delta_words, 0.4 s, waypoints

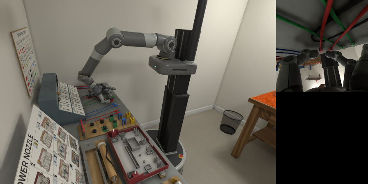R -197 592 1075, 69 72 7, 6 -16 99, 19, tips 0 -22 158, 30 124 157, 0 20 160, -30 124 157. Base. Camera 609, 3 43 90, 100 -6 0

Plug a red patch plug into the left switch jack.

R down 11 tipaway 0 open 1t500500500i500500500m500500500r500500500 B500500500
